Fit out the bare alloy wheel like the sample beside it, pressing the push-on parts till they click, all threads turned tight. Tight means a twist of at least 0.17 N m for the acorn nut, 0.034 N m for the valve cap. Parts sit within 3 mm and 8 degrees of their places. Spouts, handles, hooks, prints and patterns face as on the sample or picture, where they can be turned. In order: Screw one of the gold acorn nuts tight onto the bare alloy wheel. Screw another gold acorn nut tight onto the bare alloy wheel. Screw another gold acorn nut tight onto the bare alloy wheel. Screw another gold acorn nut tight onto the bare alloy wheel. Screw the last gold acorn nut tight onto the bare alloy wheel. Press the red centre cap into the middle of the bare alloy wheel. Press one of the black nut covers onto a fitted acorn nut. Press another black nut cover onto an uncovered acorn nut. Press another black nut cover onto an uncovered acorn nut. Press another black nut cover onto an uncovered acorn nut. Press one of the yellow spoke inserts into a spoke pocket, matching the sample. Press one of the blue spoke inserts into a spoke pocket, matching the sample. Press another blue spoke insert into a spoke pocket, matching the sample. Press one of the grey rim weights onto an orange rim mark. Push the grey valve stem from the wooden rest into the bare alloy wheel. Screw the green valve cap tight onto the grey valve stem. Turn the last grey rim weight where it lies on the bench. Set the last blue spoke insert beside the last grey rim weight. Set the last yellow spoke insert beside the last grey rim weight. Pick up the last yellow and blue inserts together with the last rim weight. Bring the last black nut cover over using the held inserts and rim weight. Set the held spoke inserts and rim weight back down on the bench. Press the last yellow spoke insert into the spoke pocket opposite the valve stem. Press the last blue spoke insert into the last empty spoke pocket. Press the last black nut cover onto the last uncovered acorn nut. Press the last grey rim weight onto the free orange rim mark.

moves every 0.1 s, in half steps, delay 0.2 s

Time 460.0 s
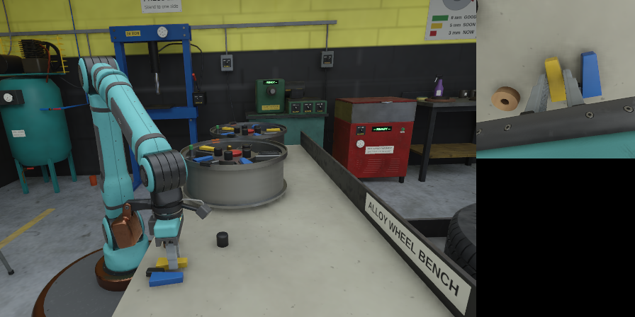C516 R461606392500600501507501400024

R548420588500466500500
R552418597500444500500
R555416601500422500500
R555416601501408498500
R557416602503398499500
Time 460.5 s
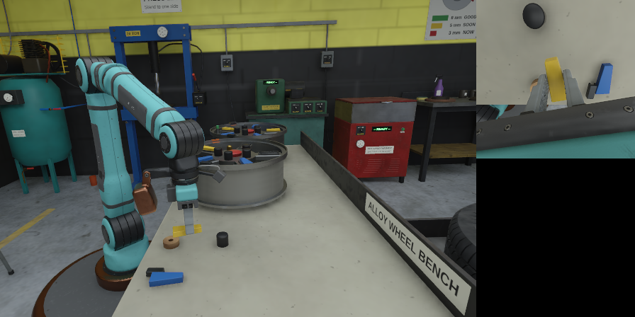C516 R469591408499600500528500404024

R556416604503394499500
R556416604503394499500
R556416604501394498500
R556418604501394498500
R558420604501394498500
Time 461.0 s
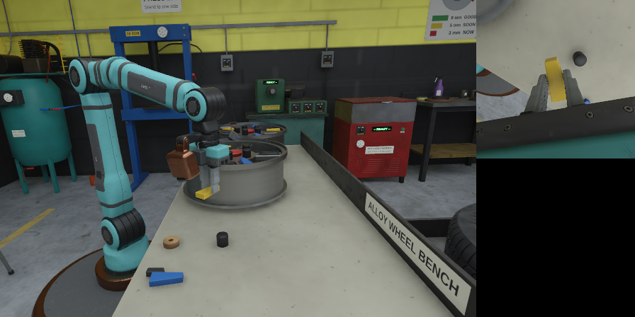C516 R481574429499600500585500448024

R559430607503394499500
R561440611502394501500
R563456616502394501500
R567468622503394499500
R568482625503394499500
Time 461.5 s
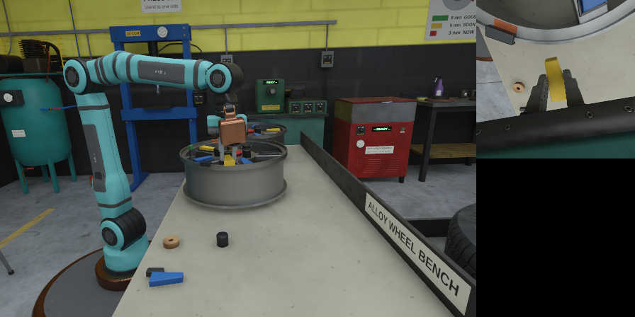C516 R493560449499600499599501514024

R568490625503394499500
R568496625503394499500
R568500625503396499500
R570506624503406499500
R568512623503416499500
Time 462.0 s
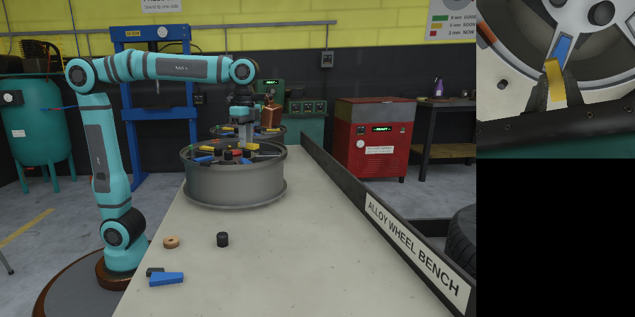C516 R508556478499600499556501583024

R566524620503432499500
R561538611503446499500
R551548595501464498500
R541550574501480498500
R527546549
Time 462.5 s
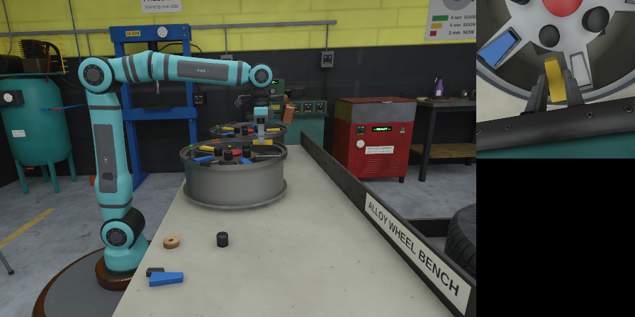C516 R522561503500600499505501600024

R515536528
R505522512
R500510504
R497502501500498500500
hold
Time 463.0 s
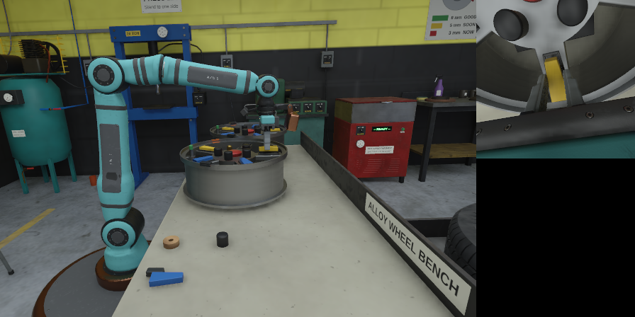C516 R527569511500600500499500600024

hold
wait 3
R497496496
hold
hold
hold
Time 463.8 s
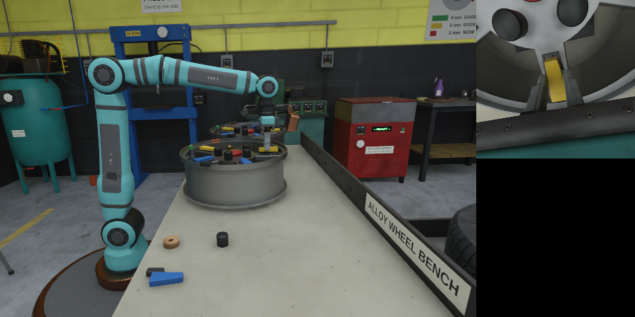C516 R527569512500600500498500600024

hold
R498500499
R498502499
R498506499
R498508499
R496510500
R496510500
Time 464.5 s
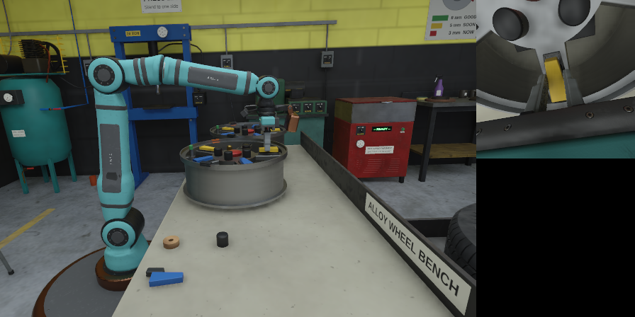C516 R527570511500600500498500600024

R497508501
R498504499
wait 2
R498508499
R498514499
R496520498
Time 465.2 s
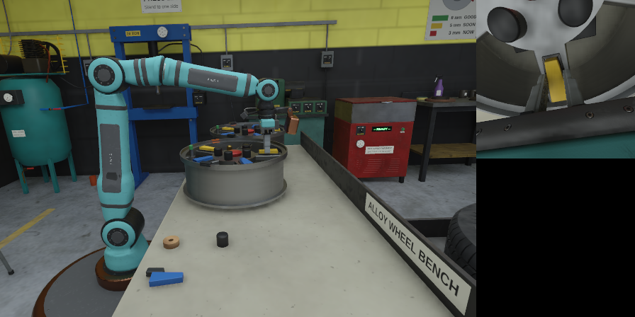C516 R527572511500600500498500600024

R496524498
R496526498
hold
hold
R496512498
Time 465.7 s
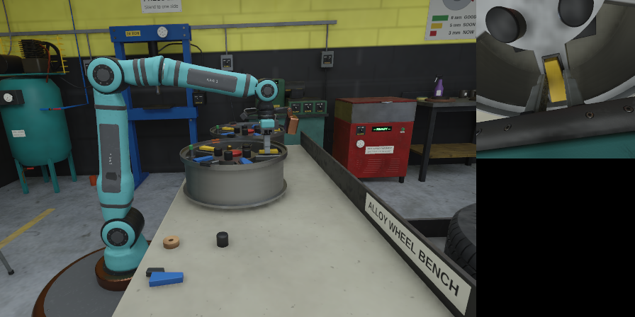C516 R527572511501600500498500600024

R496502498
R496496498
R496494498
hold
hold
R496494498500500500512
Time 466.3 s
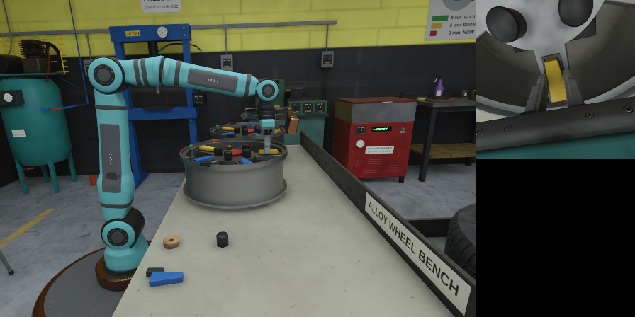C516 R527572511500600500498500600024

hold
hold
hold
hold
hold
R495478497
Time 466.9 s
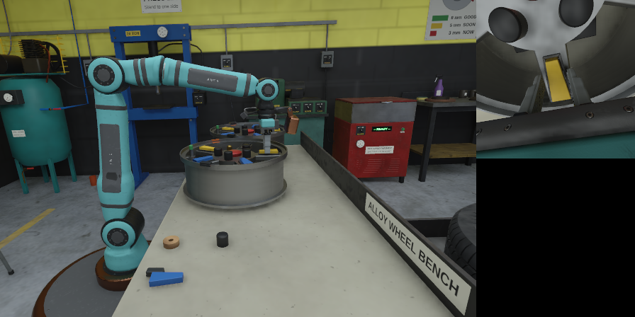C516 R527572511500600500498500600036

R492460489
R480444463
R464446433
R449458405
R440470388500500500508
R437484380
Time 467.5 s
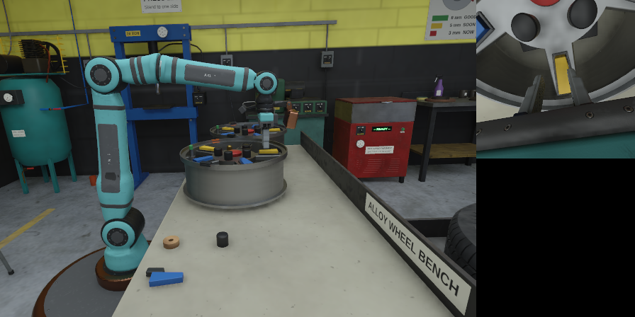C516 R525565507500600500498500600036

R438490378
R436494377
R435496379499498502500
R434498376
R434500376
